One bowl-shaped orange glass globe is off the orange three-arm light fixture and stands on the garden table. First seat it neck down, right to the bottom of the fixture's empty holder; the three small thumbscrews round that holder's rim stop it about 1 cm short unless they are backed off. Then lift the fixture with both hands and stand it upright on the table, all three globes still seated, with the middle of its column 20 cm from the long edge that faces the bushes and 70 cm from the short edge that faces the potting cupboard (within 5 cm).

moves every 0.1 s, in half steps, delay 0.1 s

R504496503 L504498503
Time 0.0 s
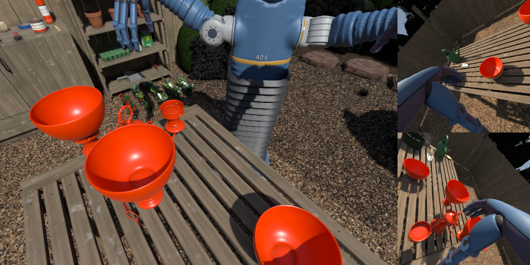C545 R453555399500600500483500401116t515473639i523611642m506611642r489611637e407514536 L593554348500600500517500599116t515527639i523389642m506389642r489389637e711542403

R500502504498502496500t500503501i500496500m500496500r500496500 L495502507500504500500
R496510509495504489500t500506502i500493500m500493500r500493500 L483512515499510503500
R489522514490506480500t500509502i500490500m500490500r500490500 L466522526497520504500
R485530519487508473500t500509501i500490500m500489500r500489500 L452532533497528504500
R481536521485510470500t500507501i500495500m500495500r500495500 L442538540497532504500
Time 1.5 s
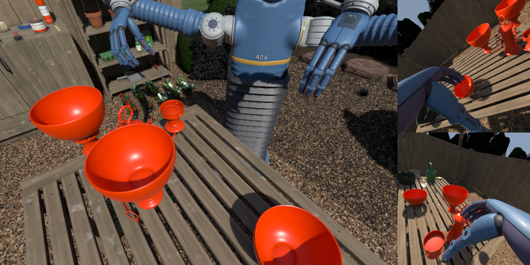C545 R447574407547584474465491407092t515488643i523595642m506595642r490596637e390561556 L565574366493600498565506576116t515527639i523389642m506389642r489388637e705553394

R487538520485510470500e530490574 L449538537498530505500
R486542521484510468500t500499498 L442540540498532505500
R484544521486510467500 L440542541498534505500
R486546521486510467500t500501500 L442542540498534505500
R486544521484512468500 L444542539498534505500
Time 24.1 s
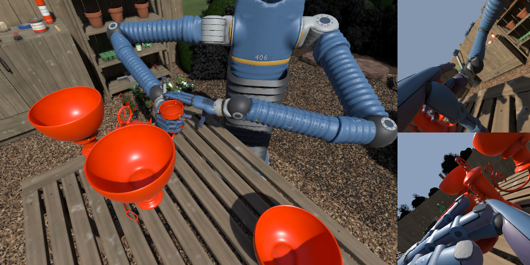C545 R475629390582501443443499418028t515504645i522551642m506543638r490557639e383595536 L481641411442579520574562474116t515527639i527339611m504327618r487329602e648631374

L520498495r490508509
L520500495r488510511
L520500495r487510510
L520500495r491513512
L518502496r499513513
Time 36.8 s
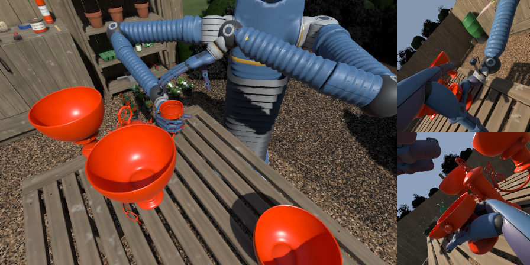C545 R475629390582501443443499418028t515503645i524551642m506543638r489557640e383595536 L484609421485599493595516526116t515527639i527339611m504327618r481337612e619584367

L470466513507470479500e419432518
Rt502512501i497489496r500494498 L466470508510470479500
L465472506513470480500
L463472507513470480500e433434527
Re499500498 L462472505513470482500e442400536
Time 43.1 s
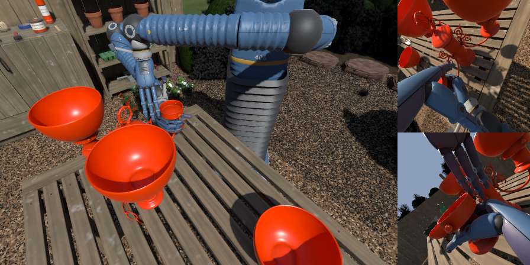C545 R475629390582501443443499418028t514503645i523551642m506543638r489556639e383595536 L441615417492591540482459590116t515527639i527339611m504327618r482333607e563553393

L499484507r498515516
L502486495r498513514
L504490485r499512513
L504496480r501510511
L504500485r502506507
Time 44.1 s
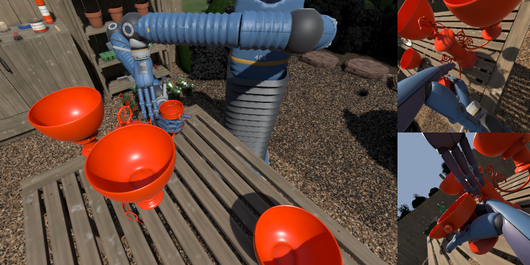C545 R475629390582501443443499418028t514503645i523551642m506543638r489556639e383595536 L441613413492591540482459590116t515527639i527339611m504327618r486332606e564553393

Lr496503503
L503494501r497500499
L501484502r498495494
L501468506500502500500e488488513
L514440520499520498500e499472512
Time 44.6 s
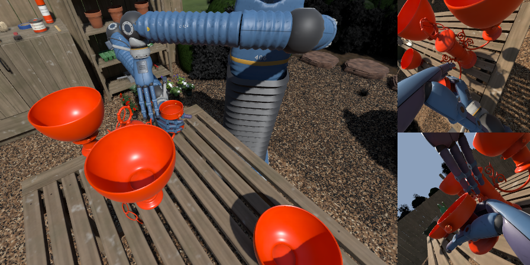C545 R475629390582501443443499418028t514503645i523551642m506543638r489556639e383595536 L440611413492591540482459589116t515527639i527339611m504327618r481336612e564552393

L531418531498538496500r500499499e513446513
L540432531498544496500e521436514
L539458525500542496500e519460506
L537476524500540496500r500501501e514488497
Rt502512501r500495498 L535476521501540497500e514496493
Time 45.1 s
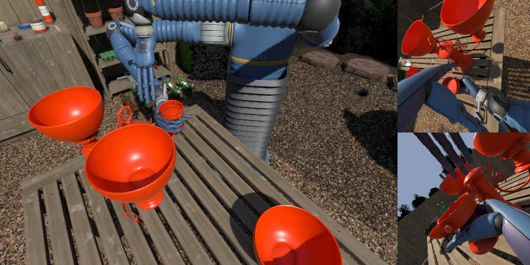C545 R475629390582501443443499418028t514503645i523551642m506543638r489556639e383595535 L450597421510592539513460591116t515527639i527339611m504327618r481335609e571539395

L536474522501540497500r500502502e514486497
L534476523500536496500r500502502e513466509
L523484515499522498500e506470513
hold
hold
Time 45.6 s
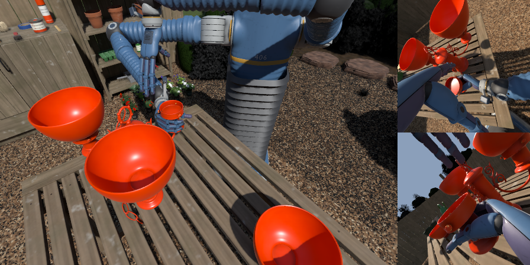C545 R475629390582501443443499418029t515502644i523551642m506543638r490556639e383594535 L456593424521592534534460585116t515527639i527339611m504327618r481337612e576532395

L503496501500500500500
Rr499497499
Lt508492503i499515514m501508507r503511510
Lt505492501m502515515r506516515
Lt502492501i500516514m502517516r506516514
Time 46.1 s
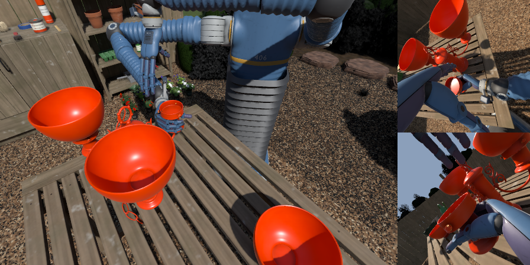C545 R475629390582501443443499418029t515502644i523551642m506543638r489556639e383595536 L457593424521592534534460585116t519524640i526347619m505332622r483343618e576532395

Lt499489501i502518512m502518514r503518512
Lt500484502i505518511m502519513r500518511
Lt501482503i505519510m503520512r496519510
Lt502480503i502519508m500520510r494520509
Lt502476503i499519507m496521509r494521507
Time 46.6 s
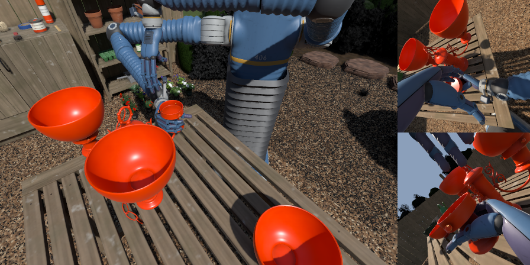C545 R475629390582501443443499418029t515502644i523551642m506543638r489556639e383595536 L456593424521592534534460585114t520501643i531378638m508365647r484375639e576532395

Lt502477501i498520505m495521507r497521506
Lt502485499i497520504m497522506r500521504
Lt502485500i497520503m499522504r502521503
Lt501492502i497520501m500522503r503520501
Li497520500m500522501r503520500
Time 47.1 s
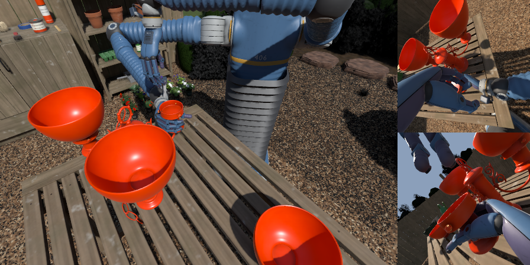C545 R475629390582501443443499418029t515502644i523551642m506543638r489556639e383595536 L456593424521592534534460585051t524472647i527410645m504400656r482410646e576532395

L503498501503502501500t501495500i497520498m500522499r503520498
L504502498515508508500i498518498m501522498r503520497
L505506493530516514500t499505498i498516498m501521497r503519496e519562457
L509508487537518520500t499510497m501521495r502519494e535558453
L510504484538518521500m500521494r502518493e539552458
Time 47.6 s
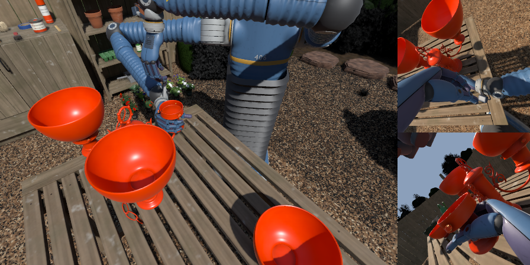C545 R475629390582501443443499418029t514502644i523551642m506543638r489556639e383595535 L457594423517586548546450573023t523475646i523438643m505435653r487441641e582541388

L510500484534516523500m500520493r502518492e542556459
L509500482535514525500m500519491r503517491e539554462
L511498481533514526500m500518490r502516490e542560463
L513496478531512527500m500517489r502515489e541560466
L515496472530508530500m501516488r502514488e544562467
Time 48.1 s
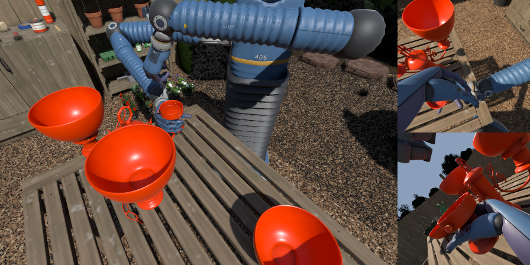C545 R475629390582501443443499418029t514502644i523551642m506543638r489556639e383595536 L458594420507571570567444550009t523477645i523439643m505466639r490468626e594554378

L516496470529506530500m500515487r503513487e547576468
L519498466527506531500m500514486r501512487e544596467
L520502463526504530500m500512487r501511486e539604471
L521502461524502530500m500508489r501510485e539610476
L522504460524500530500m501504492r501507487e542610481
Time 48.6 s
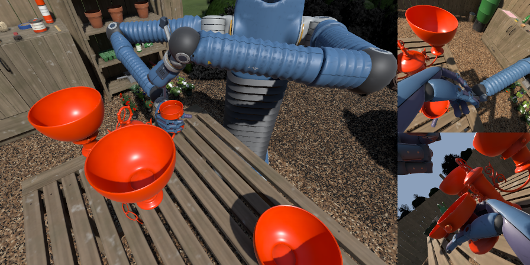C545 R475629390582501443443499418029t514502644i523551642m506543638r489556639e383595536 L462593411494553585583455534000t523477645i523439643m505487618r493488604e608576370

L524508454522496531500m500501493r501504489e540610487
L525510452522494531500m500500494r500501492e546612493
L529520450521492532500m500500494r500500493e546612497
L532524448520490530500m500500494r500499494
L535528445517488530500m500500494r500498494
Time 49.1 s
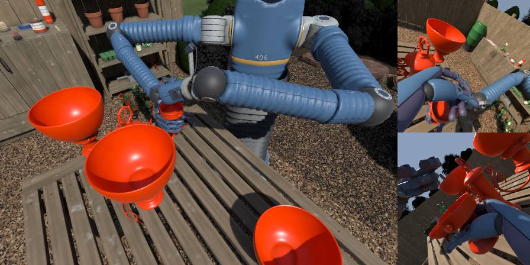C545 R475629390582501443443499418029t514502644i523551642m506543638r489556639e383595536 L468596398476532592591474532000t523477645i523439643m505489607r494491590e622604368

L535534445516486528500m500500494r500498495
L538542443516484528500m500500494r500498495
L542548441513482527500m500499494r500498494
L546554439513480525500m500499494r500498494e548610534
L547558438513478525500m500499494r500498495e548606538
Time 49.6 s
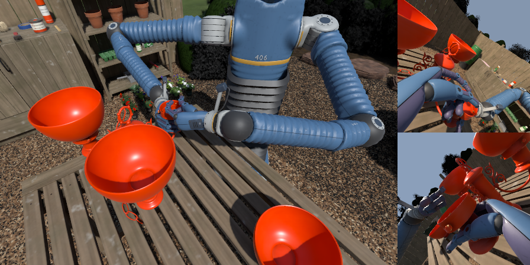C545 R475629390582501443443499418029t514502644i523551642m506543638r489556639e383595536 L476607382457513589589491544000t523477645i523439643m505488597r494487580e636632374

L550566439512478523500m500499494r499497495
L547568443507478523500m500498494r499497495
L528538466484486539500m500498494r499497495
L504506496461494555500m500498495r500497495
L490490512448500562500m500498495r500497495e407612573
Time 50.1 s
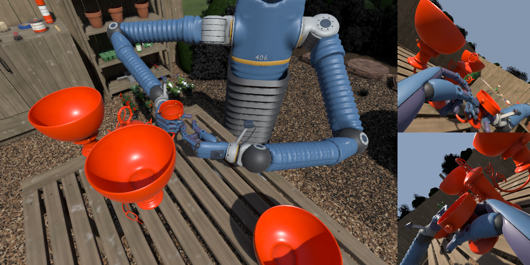C545 R475629390582501443443499418029t514502644i523551642m506543638r489556639e383595536 L484619371443503582580523555000t523477645i523439643m505485588r493483572e639662389

L490488512451500558500m500497495r500496496
L496490506462500544500m500497495r499496496
L499492503475500530500m500497495r499496496
L503492501487502515500m500497495r499496496
Lm500497495r500496496
